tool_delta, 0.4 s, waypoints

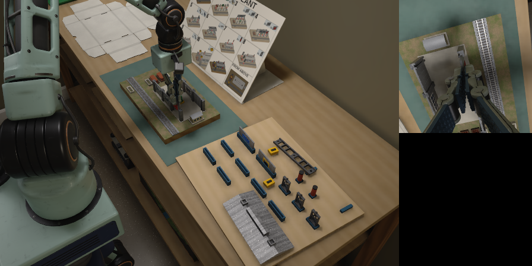R -90 771 870, 0 100 0, -84 0 -54, 2. Base. Camera 871, -2 73 68, 100 2 0

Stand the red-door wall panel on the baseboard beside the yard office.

R500500511500500501498 B500501500
